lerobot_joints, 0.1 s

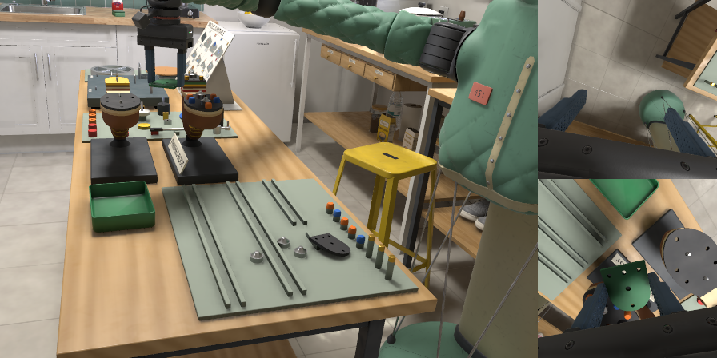R joints 105 53 -96 96 -80 95 -9, 812 -335 1047, 0 1 -100, 79 -62 -1, 57. L joints 4 110 11 114 114 -94 26, 564 563 1157, 0 0 -100, 0 -100 0, 110. Torso joints 570. Base. Camera 1142 788 1306, -44 -81 -39, -89 45 7
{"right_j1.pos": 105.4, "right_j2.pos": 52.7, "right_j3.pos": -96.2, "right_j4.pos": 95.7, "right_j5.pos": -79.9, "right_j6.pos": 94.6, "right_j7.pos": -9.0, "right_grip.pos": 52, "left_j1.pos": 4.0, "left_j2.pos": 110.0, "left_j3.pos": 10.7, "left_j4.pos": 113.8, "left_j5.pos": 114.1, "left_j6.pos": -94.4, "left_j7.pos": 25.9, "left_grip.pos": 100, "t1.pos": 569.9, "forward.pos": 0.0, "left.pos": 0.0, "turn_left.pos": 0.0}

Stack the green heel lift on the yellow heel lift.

{"right_j1.pos": 106.0, "right_j2.pos": 54.7, "right_j3.pos": -96.6, "right_j4.pos": 91.2, "right_j5.pos": -80.8, "right_j6.pos": 96.1, "right_j7.pos": -23.4, "right_grip.pos": 45, "left_j1.pos": 4.0, "left_j2.pos": 110.0, "left_j3.pos": 10.6, "left_j4.pos": 113.8, "left_j5.pos": 114.1, "left_j6.pos": -94.5, "left_j7.pos": 25.9, "left_grip.pos": 100, "t1.pos": 569.7, "forward.pos": 0.0, "left.pos": 0.1, "turn_left.pos": 0.0}
